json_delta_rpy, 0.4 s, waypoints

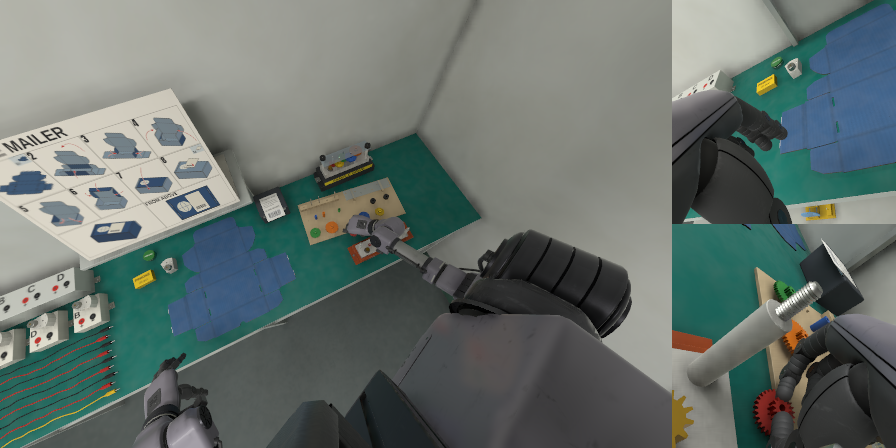R 358 -331 811, 22 -12 -97, 86 49 13, 2, tips 16 33 108, 22 56 109, 5 43 72, -11 40 64, -27 37 58. L 381 347 1005, 0 0 -100, -100 0 0, 96, tips 15 12 123, 26 -105 124, 5 -106 125, -16 -106 122, -40 -102 103. Base. Camera 197 -42 1727, 24 -27 -93, -74 -67 0

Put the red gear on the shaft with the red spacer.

{"right": {"position": {"x": 0.3, "y": -0.2, "z": 37.4}, "grip": 0.00, "thumb": {"thumb_x": 0.9, "thumb_y": 6.2, "thumb_z": -2.2}, "index": {"index_x": 0.0, "index_y": -6.1, "index_z": -3.0}, "middle": {"middle_x": 0.0, "middle_y": 0.0, "middle_z": -4.9}, "ring": {"ring_x": 0.0, "ring_y": 0.0, "ring_z": -4.7}, "little": {"little_x": 0.0, "little_y": 0.0, "little_z": -2.7}}}
